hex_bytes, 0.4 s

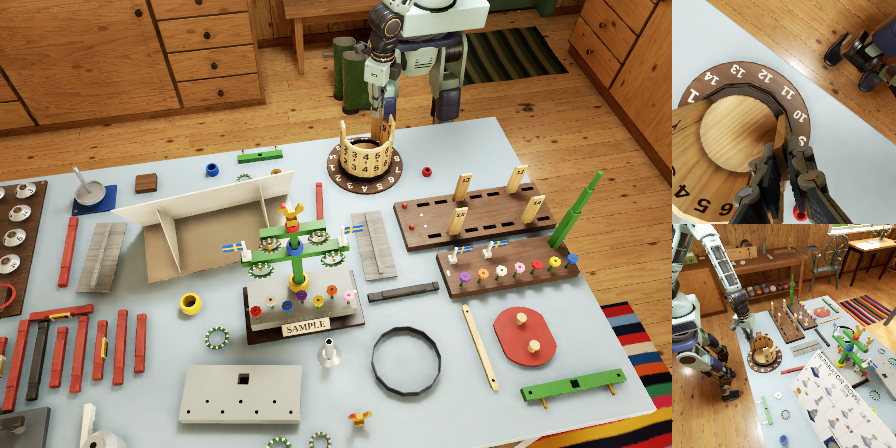R 124 965 1104, 0 100 0, 47 0 88, 9. Base. Camera 1108, 0 81 58, 100 0 0

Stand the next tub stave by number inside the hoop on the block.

7E87D88E98097FA80EFFF800800800
